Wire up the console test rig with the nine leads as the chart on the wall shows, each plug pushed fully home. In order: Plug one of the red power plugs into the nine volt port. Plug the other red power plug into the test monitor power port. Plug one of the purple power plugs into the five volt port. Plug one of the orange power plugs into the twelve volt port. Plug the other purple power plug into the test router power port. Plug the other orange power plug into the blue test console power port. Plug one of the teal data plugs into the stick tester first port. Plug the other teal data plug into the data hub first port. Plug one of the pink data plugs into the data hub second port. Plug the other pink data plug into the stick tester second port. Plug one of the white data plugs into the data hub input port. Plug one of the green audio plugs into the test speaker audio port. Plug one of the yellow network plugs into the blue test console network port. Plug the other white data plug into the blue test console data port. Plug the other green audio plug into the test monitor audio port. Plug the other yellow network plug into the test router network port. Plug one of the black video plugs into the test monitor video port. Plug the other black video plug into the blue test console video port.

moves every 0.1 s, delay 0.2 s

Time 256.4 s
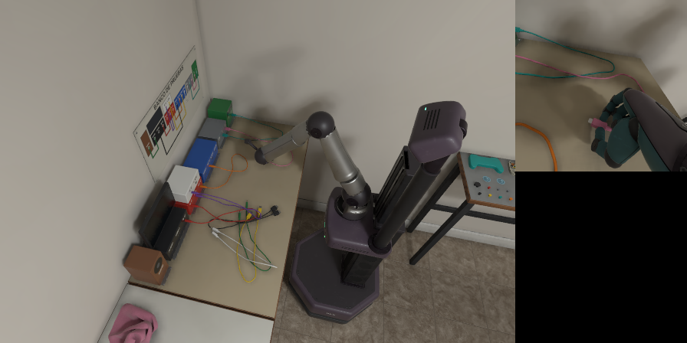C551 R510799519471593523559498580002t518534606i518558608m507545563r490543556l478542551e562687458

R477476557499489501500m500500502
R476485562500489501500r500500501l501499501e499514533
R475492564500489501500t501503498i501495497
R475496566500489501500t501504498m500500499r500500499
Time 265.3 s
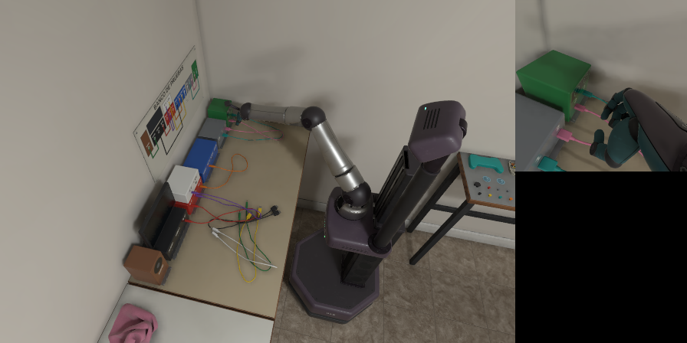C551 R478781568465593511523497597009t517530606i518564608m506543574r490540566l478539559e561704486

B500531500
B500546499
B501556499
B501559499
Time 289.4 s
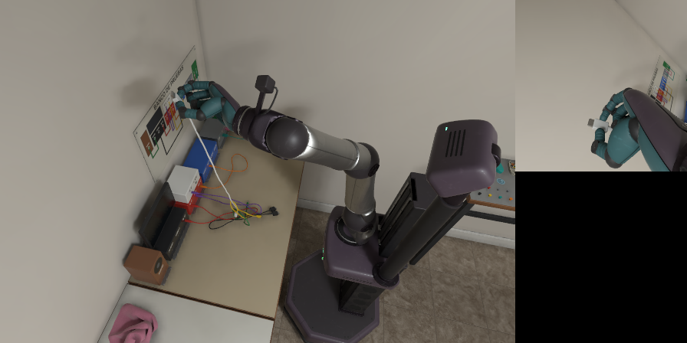C551 R465594375401500488488500599005t517532606i518560608m506545563r490543556l478542550e575655390

R502472501e501472500
R502473501e502471501
R502477501e506470503
R502484501e506477503
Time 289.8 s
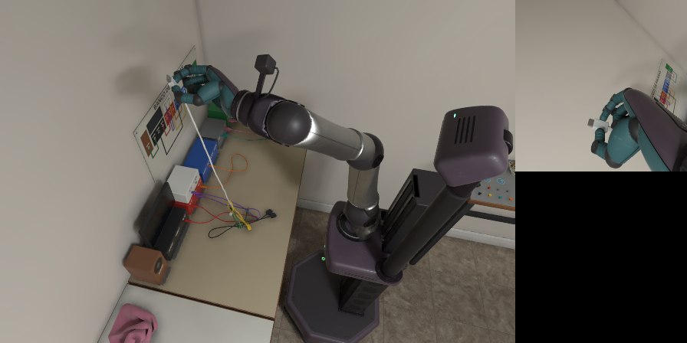C551 R465585375401500488488500599005t517532606i518560608m506545563r490543556l478542550e575646390

Re504487502
hold
hold
R502498502
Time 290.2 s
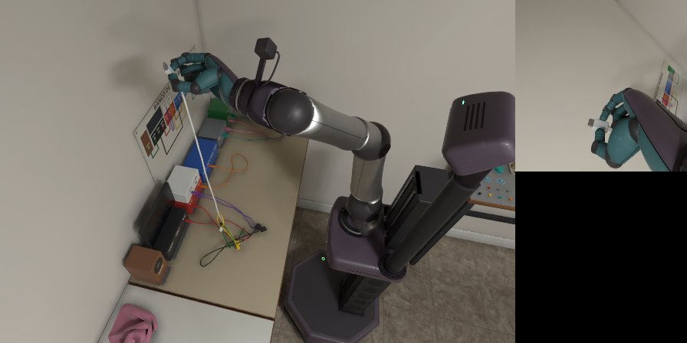C551 R465580375401500488488500599005t517532606i518560608m506545563r490543556l478542550e577638391

hold
hold
hold
hold
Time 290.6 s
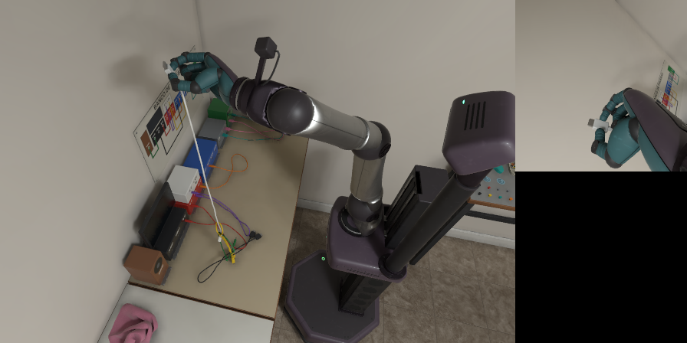C551 R465579375401500488488500599005t517532606i518560608m506545563r490543556l478542550e577638391

hold
hold
hold
hold
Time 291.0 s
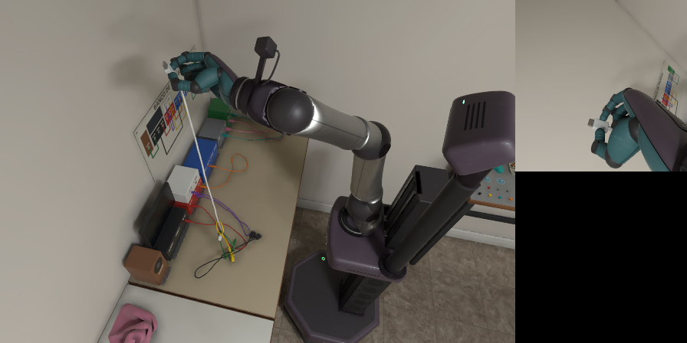C551 R465579375401500488488500599005t517532606i518560608m506545563r490543556l478542550e577638391

Rt501507497
R502497501
R502491501e500493500
R502483501e500484500
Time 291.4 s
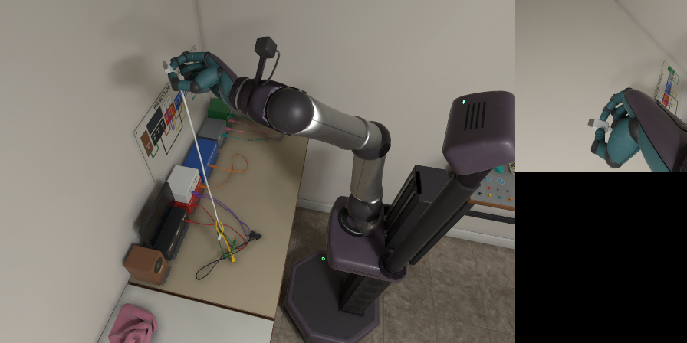C551 R465579375401500488488500599005t517532606i518560608m506545563r490543556l478542550e577638391

R502474501e499476500
R502466502e495474498
R502465502e495473497
R502467501e496473498
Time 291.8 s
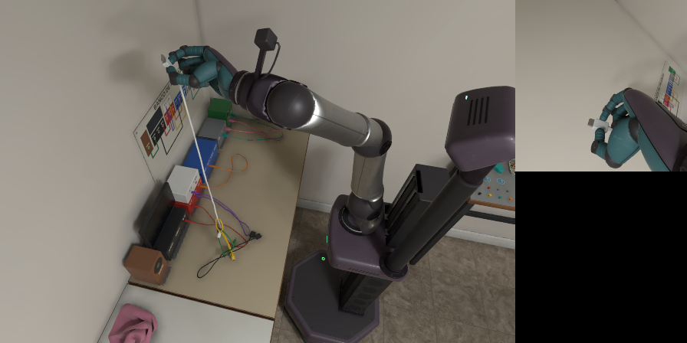C551 R465575375401500488488500599005t517532606i518560608m506545563r490543556l478542550e577634391

R502469501e498472499
R502469501e499472499
R502470501e500471500
R502472501e503470501
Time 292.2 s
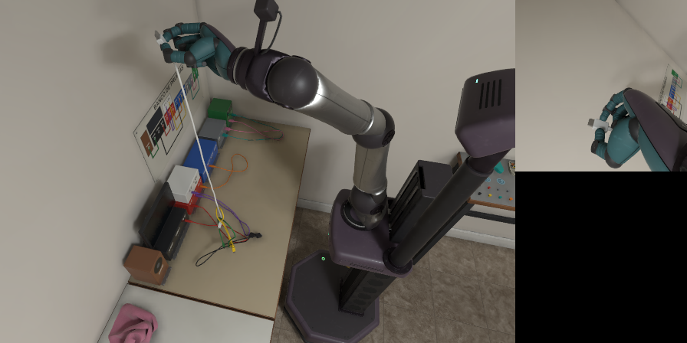C551 R465565375401500488488500599005t517532606i518560608m506545563r490543556l478542550e575625390

R502478501e507470504
R503486502
hold
hold
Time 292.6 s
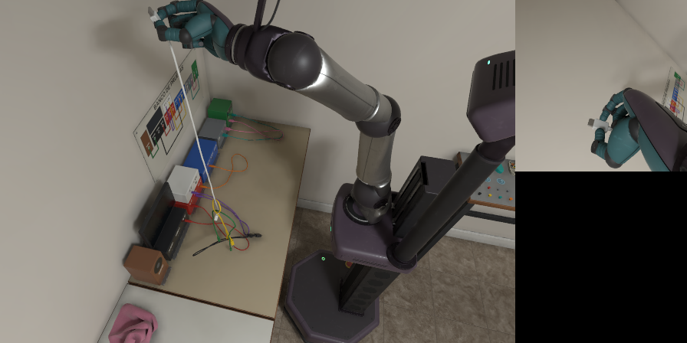C551 R465556375401500488488500599005t517532606i518560608m506545563r490543556l478542550e576616390

hold
hold
hold
hold
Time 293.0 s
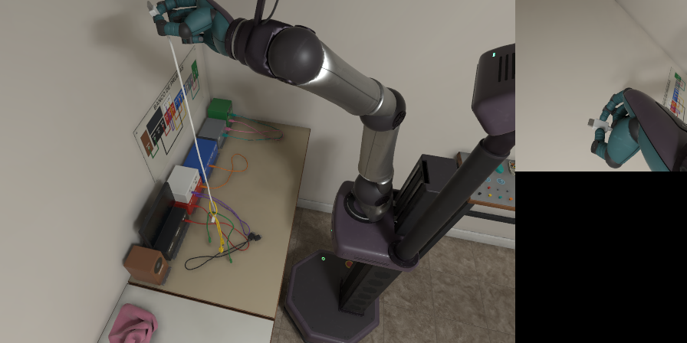C551 R465554375401500488488500599005t517532606i518560608m506545563r490543556l478542550e577613391

hold
R502499501
hold
hold
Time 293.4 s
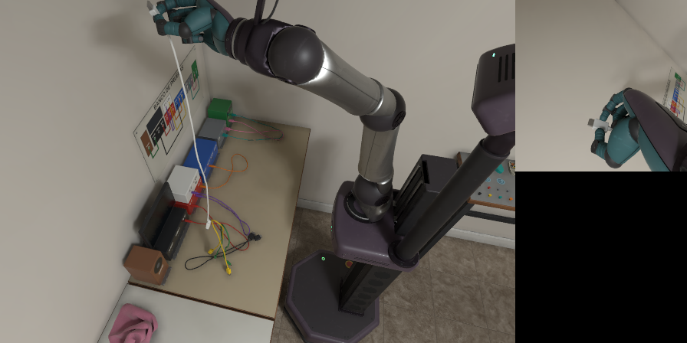C551 R465554375401500488488500599005t517532606i518560608m506545563r490543556l478542550e577613391

Rt502507497
hold
hold
hold
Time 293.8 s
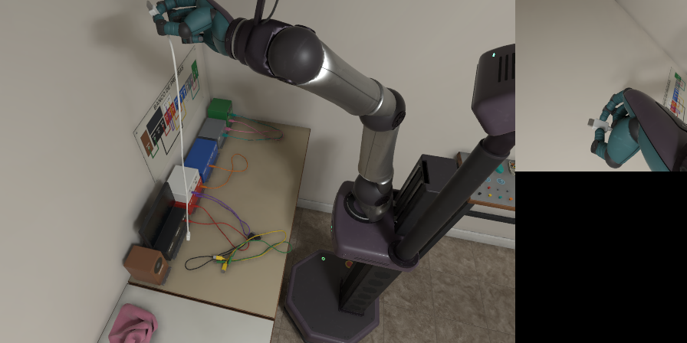C551 R465554375401500488488500599005t518532607i518560608m506545563r490543556l478542550e577613391

hold
hold
hold
hold
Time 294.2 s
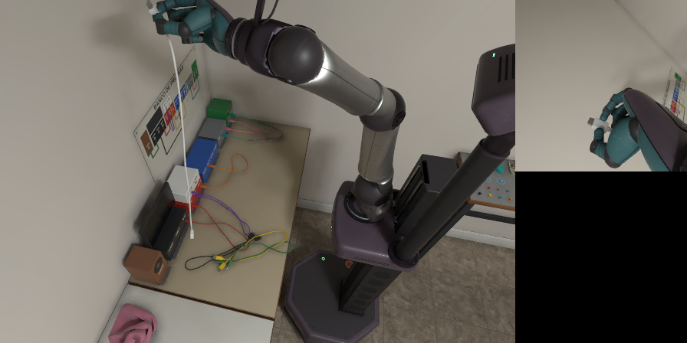C551 R465554375401500488488500599005t519532607i518560608m506545563r490543556l478542550e577613391

hold
hold
hold
hold
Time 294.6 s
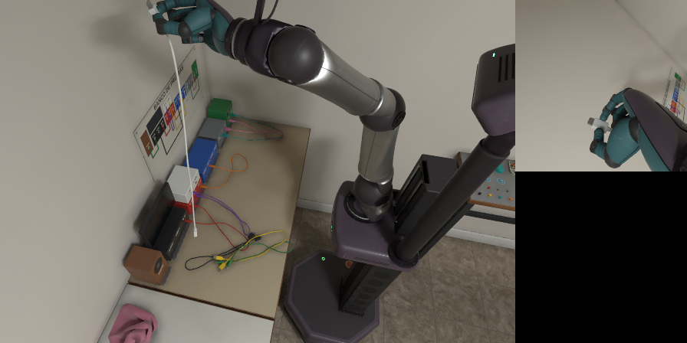C551 R465554375401500488488500599005t519532607i518560608m506545563r490543556l478542550e577613391

hold
hold
hold
hold
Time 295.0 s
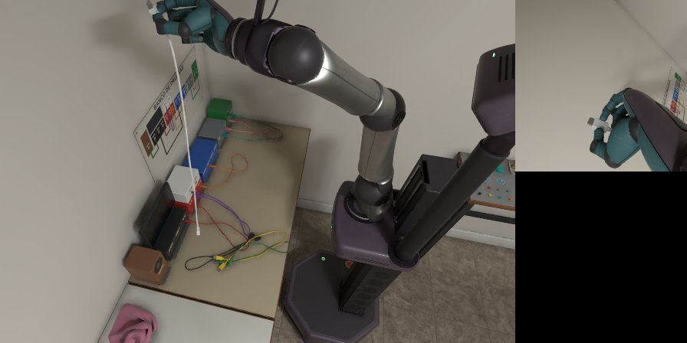C551 R465554375401500488488500599005t519532607i518560608m506545563r490543556l478542550e577613391

hold
hold
hold
hold
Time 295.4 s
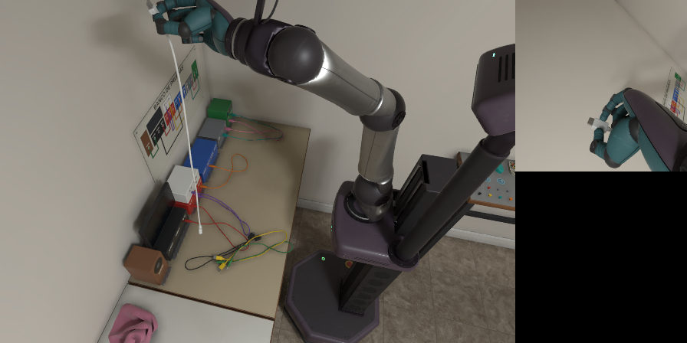C551 R465554375401500488488500599005t519532607i518560608m506545563r490543556l478542550e577613391

hold
hold
hold
hold
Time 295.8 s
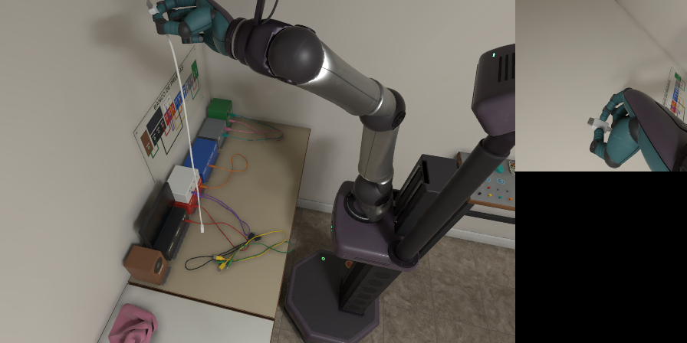C551 R465554375401500488488500599005t519532607i518560608m506545563r490543556l478542550e577613391

hold
hold
hold
hold
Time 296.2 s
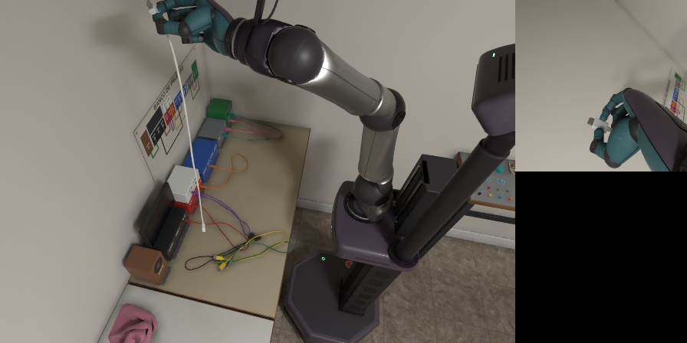C551 R465554375401500488488500599005t519532607i518560608m506545563r490543556l478542550e577613391

hold
hold
hold
hold
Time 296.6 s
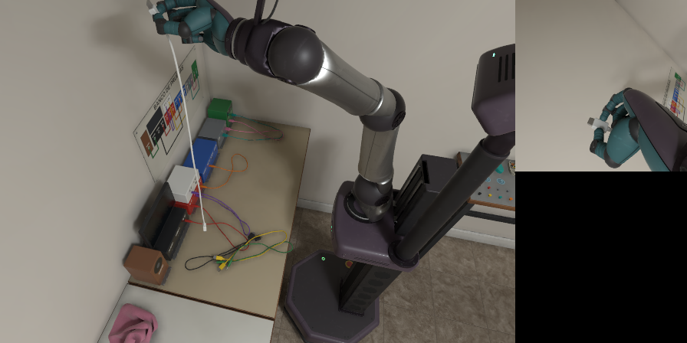C551 R465554375401500488488500599005t519532607i518560608m506545563r490543556l478542550e577613391

hold
hold
hold
Rt499507496
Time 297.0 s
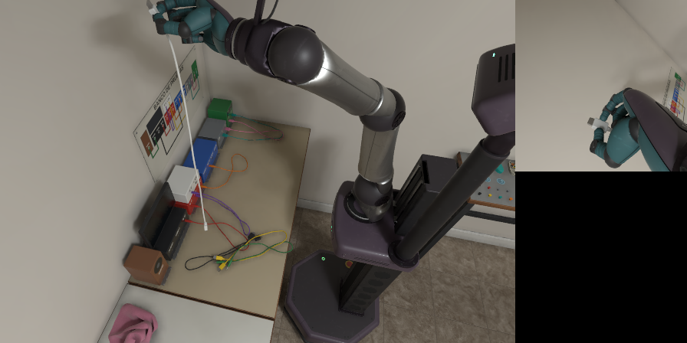C551 R465554375401500488488500599005t519532607i518560608m506545563r490543556l478542550e577613391

hold
hold
hold
hold
